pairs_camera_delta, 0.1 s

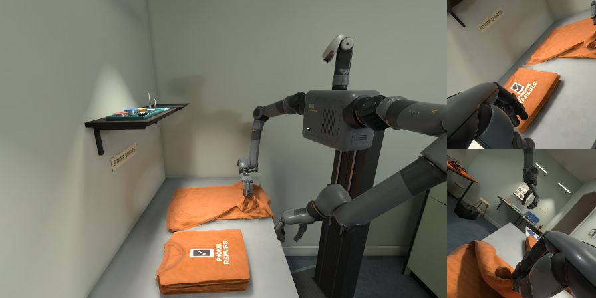R 157 273 1257, 3 99 -14, 2 -14 -99, 0, tips 16 38 123, 24 50 125, 6 50 125, -13 48 121. L 237 310 743, -6 94 33, 93 17 -31, 28, tips 17 -24 124, 26 -69 125, 6 -69 125, -15 -69 121. Base. Camera 722, -2 -96 -29

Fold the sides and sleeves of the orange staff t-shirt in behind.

R: position x=+0 y=+1 z=+1 rotation rx=-0.3 ry=+0.3 rz=+0.0 thumb thumb_x=+5 thumb_y=+27 thumb_z=-12 index index_x=-1 index_y=-16 index_z=-7 middle middle_x=+0 middle_y=-8 middle_z=-4 ring ring_x=-1 ring_y=+1 ring_z=+0 | L: position x=+0 y=+0 z=+0 grip=-1 thumb thumb_x=+0 thumb_y=+1 thumb_z=-1 index index_x=+0 index_y=+0 index_z=-1 middle middle_x=+0 middle_y=+0 middle_z=+0 ring ring_x=+0 ring_y=+0 ring_z=+0 | base forward=+0 left=+0 turn_left=+0.0
